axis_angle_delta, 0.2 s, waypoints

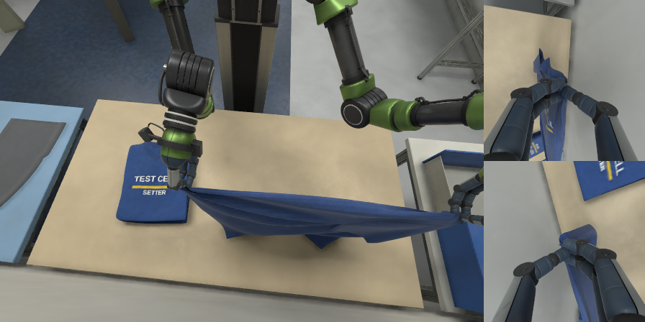R 632 -62 450, 39 -5 -92, -91 13 -39, 0, tips 0 0 140, 12 7 145, -12 3 143. L 626 559 449, 40 -1 -92, 92 -3 40, 0, tips 0 4 141, 12 -8 144, -12 -8 144. Base. Camera 770 87 942, -39 -4 -92, -13 99 1

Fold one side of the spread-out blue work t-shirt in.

right position: -4.9 -0.1 -4.5; rotation: -0.24 0.82 0.53 1.7; thumb: 0.0 1.2 -0.8; index: 0.0 -1.5 -0.8; middle: 0.0 -1.2 -0.6
left position: -4.9 -0.1 -4.5; rotation: -0.12 0.97 0.21 1.2; thumb: 0.0 -1.5 -0.8; index: 0.0 1.5 -0.7; middle: 0.0 1.5 -0.7
